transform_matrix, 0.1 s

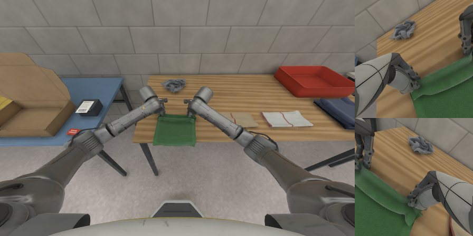R 682 -82 34, -16 13 -98, 99 7 -15, 1, tips 16 38 136, 26 54 136, 7 57 136, -11 51 132. L 689 101 35, -16 -14 -98, -99 5 15, 3, tips 16 -38 135, 27 -56 136, 6 -59 137, -11 -52 132. Base. Head 0 49. Camera 135 0 622, 66 0 -75, 0 -100 0
right matrix: -0.044 0.987 -0.158 0.682 0.989 0.065 0.132 -0.082 0.140 -0.150 -0.979 0.034; gripper: 0.001; thumb: 0.016 0.038 0.136; index: 0.026 0.054 0.136; middle: 0.007 0.057 0.136; ring: -0.011 0.051 0.132
left matrix: -0.029 -0.987 -0.155 0.689 -0.989 0.051 -0.137 0.101 0.143 0.150 -0.978 0.035; gripper: 0.003; thumb: 0.016 -0.038 0.135; index: 0.027 -0.056 0.136; middle: 0.006 -0.059 0.137; ring: -0.011 -0.052 0.132
base: 0.000 0.000 0.000
head: 0.001 0.848

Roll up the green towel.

right matrix: -0.043 0.998 -0.036 0.679 0.990 0.048 0.134 -0.083 0.135 -0.030 -0.990 0.039; gripper: 0.000; thumb: 0.022 0.080 0.116; index: 0.019 0.033 0.126; middle: 0.006 0.045 0.129
left matrix: -0.028 -0.999 -0.042 0.686 -0.990 0.033 -0.139 0.104 0.140 0.038 -0.989 0.038; gripper: 0.000; thumb: 0.021 -0.076 0.117; index: 0.020 -0.034 0.126; middle: 0.006 -0.044 0.130
